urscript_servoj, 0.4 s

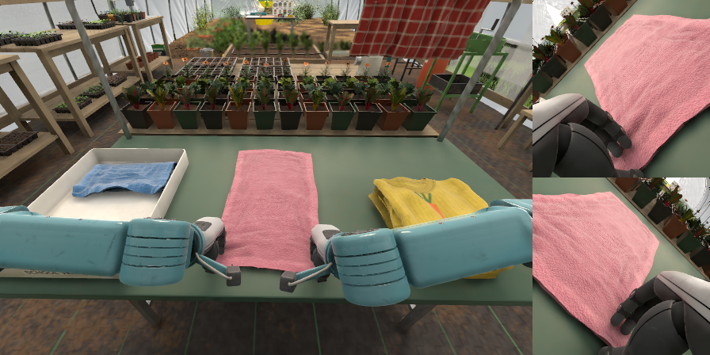R joints 93 35 -95 136 40 -99 103, 438 -104 25, -1 0 -100, 100 -7 -1, 26, tips 15 26 124, 21 67 125, 4 67 125. L joints 89 38 -90 134 38 -92 91, 455 103 26, 0 0 -100, -100 7 0, 26, tips 15 -26 124, 21 -67 125, 4 -67 125. Torso joints 190. Base. Head 0 40. Camera 205 0 452, 77 0 -64, 0 -100 0
servoj([1.6173, 0.6071, -1.6561, 2.3734, 0.7027, -1.7195, 1.8007]) # right
rq_move(186) # right
set_thumb([0.015, 0.026, 0.124]) # right
set_index([0.021, 0.067, 0.125]) # right
set_middle([0.004, 0.067, 0.125]) # right
servoj([1.5520, 0.6691, -1.5725, 2.3385, 0.6678, -1.6081, 1.5801]) # left
rq_move(186) # left
set_thumb([0.015, -0.026, 0.124]) # left
set_index([0.021, -0.067, 0.125]) # left
set_middle([0.004, -0.067, 0.125]) # left
set_torso([0.190])
set_base([0.000, 0.000, 0.0000])
set_head([-0.0003, 0.6989])

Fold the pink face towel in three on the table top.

servoj([1.6102, 0.6064, -1.6618, 2.3701, 0.6910, -1.7163, 1.8016]) # right
set_middle([0.004, 0.068, 0.125]) # right
servoj([1.5446, 0.6697, -1.5778, 2.3354, 0.6572, -1.6030, 1.5802]) # left
